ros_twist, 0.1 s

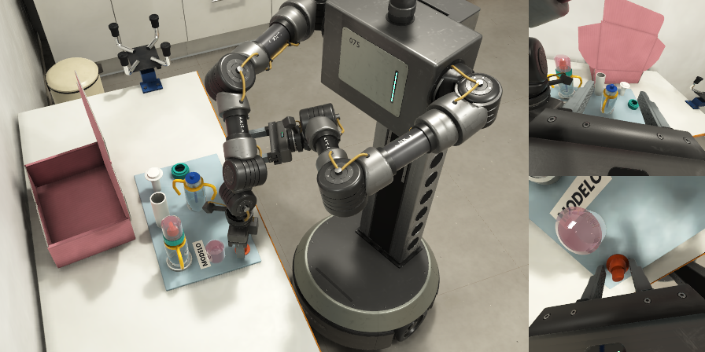R 570 -8 27, 0 0 -100, -74 -67 0, 42. L 453 -129 226, 79 -59 -17, -60 -80 0, 78. Base. Camera 1106 753 1366, -42 -51 -75, -76 65 -2

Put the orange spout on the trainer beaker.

right_twist: {linear: {x: 0.000, y: 0.000, z: 0.000}, angular: {x: 0.00, y: 0.00, z: 0.00}}
right_gripper: {position: 0.042}
left_twist: {linear: {x: 0.000, y: 0.000, z: 0.000}, angular: {x: 0.00, y: 0.00, z: 0.00}}
left_gripper: {position: 0.078}
cmd_vel: {linear: {x: 0.000, y: 0.000}, angular: {z: 0.00}}
